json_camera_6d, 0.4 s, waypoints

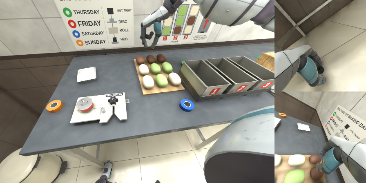R 68 -261 552, 1 68 73, -93 -27 26, 7, tips 21 39 153, 24 78 155, 9 54 93. L -254 750 948, 0 68 73, 14 72 -68, 50, tips 21 -23 153, 30 -93 155, 6 -93 154. Base. Camera 1227, 0 -68 -73
{"right": {"position": [0.068, -0.261, 0.552], "rotation": [-0.376, 0.679, -0.631, -0.927, -0.269, 0.262], "gripper": 0.007, "thumb": [0.021, 0.039, 0.153], "index": [0.024, 0.078, 0.155], "middle": [0.009, 0.054, 0.093]}, "left": {"position": [-0.254, 0.750, 0.948], "rotation": [0.990, -0.102, 0.096, 0.140, 0.723, -0.677], "gripper": 0.050, "thumb": [0.021, -0.023, 0.153], "index": [0.030, -0.093, 0.155], "middle": [0.006, -0.093, 0.154]}, "base": [0.000, 0.000, 0.000]}

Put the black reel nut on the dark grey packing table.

{"right": {"position": [0.068, -0.261, 0.552], "rotation": [-0.375, 0.679, -0.631, -0.927, -0.269, 0.262], "gripper": 0.007, "thumb": [0.021, 0.039, 0.154], "index": [0.024, 0.077, 0.154], "middle": [0.009, 0.054, 0.094]}, "left": {"position": [-0.254, 0.751, 0.951], "rotation": [0.990, -0.102, 0.098, 0.141, 0.723, -0.676], "gripper": 0.050, "thumb": [0.021, -0.023, 0.153], "index": [0.030, -0.093, 0.155], "middle": [0.006, -0.094, 0.154]}, "base": [0.000, 0.000, 0.000]}
